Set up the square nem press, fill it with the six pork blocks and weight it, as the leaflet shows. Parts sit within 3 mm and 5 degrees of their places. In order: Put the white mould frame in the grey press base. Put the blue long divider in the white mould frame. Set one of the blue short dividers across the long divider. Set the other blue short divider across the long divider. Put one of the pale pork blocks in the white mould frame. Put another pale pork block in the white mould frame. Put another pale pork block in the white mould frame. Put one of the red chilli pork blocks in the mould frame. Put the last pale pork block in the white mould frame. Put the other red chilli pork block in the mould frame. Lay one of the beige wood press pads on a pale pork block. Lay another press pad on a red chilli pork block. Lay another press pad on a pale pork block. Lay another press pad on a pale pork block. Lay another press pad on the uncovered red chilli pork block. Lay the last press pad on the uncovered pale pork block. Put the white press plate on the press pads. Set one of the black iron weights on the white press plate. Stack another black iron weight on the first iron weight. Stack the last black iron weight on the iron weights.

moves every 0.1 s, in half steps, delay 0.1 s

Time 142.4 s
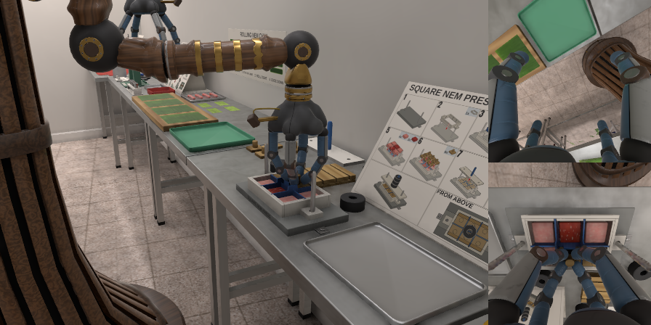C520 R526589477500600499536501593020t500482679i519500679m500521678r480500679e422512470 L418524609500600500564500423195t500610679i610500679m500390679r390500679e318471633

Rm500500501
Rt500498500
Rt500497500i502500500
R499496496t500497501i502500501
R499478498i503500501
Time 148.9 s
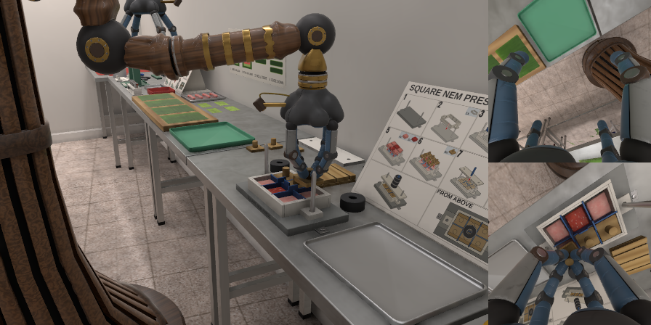C520 R532581465500600500578500562012t500484679i516500679m499515679r483499679e428513466 L418524609500600500564500423195t500610679i610500679m500390679r390500679e318471633

hold
hold
hold
hold
R501510497
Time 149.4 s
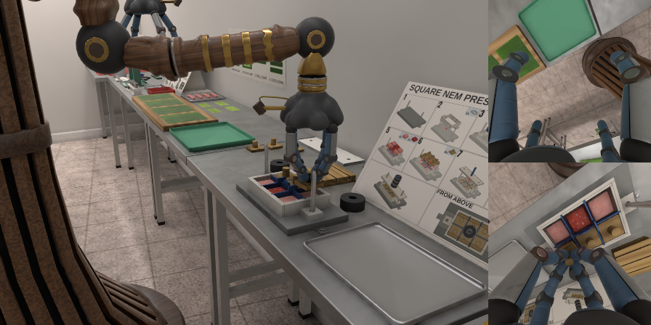C520 R532582465500600500579500562012t500484679i516500679m499515679r483499679e427513466 L418524609500600500564500423195t500610679i610500679m500390679r390500679e318471633

R502522499
R500528500m501487492
R499526498e502500506
R499514496
hold
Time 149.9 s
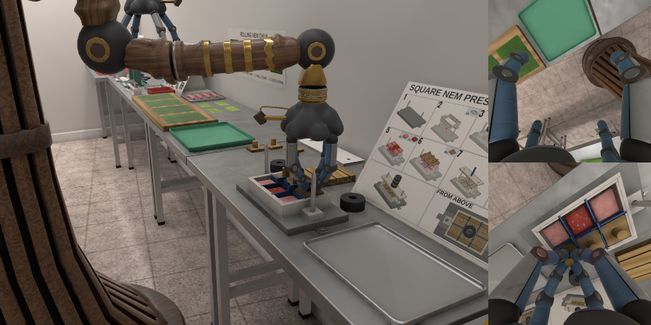C520 R532588465500600500579500562012t500484678i516500679m499516679r484499679e428513466 L418524609500600500564500423195t500610679i610500679m500390679r390500679e318471633

hold
hold
hold
R499502498t500507497i490499495m501490495r510500495
R499504498t500502499i497500498m500496498r503500498
Rt500499500i501500500m500501500r499500500
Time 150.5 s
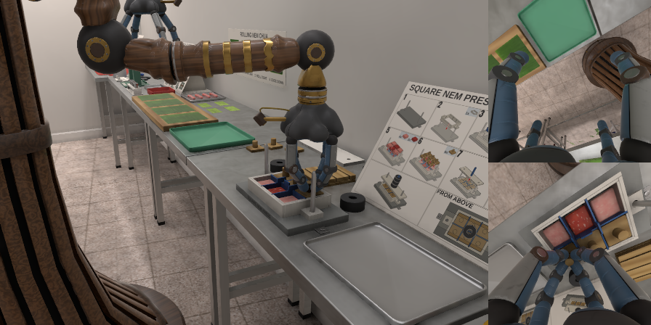C520 R532588465500600500579500562013t500484678i516500679m499516679r483499679e428513467 L418524609500600500564500423195t500610679i610500679m500390679r390500679e318471633

Rt500499500i501500500m500501500r499500500
Rt500498500i502500500m500502500r498500500
Rt500498500i502500500m500502500r498500500
Rt500494500i507500500m500506500r494500500
Rt500495500i506500500r495500500
hold
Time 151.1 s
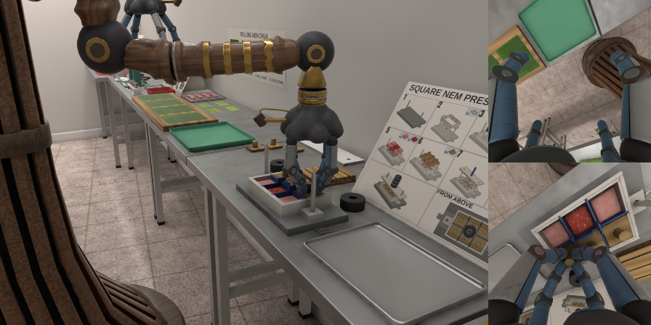C520 R532588465500600500579500562023t500478679i521500679m499521679r479499679e428513467 L418524609500600500564500423195t500610679i610500679m500390679r390500679e318471633

Ri502500500
hold
R499496498
R499478498
R499462503
R499462522
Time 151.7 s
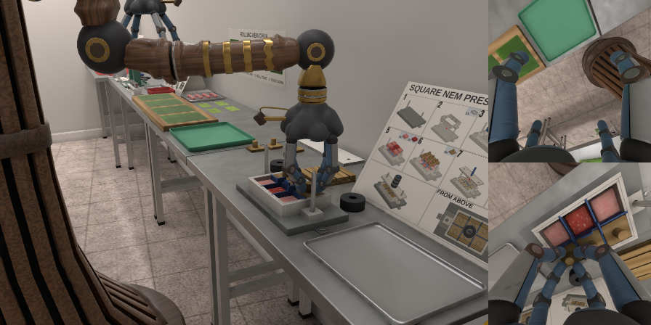C520 R532586465500600500579500562028t500476679i524500679m499524679r476499679e428513467 L418524609500600500564500423195t500610679i610500679m500390679r390500679e318471633

R502472546501498502500
R503486573
R502496595500498500500
R503504603
R503506603502498499500
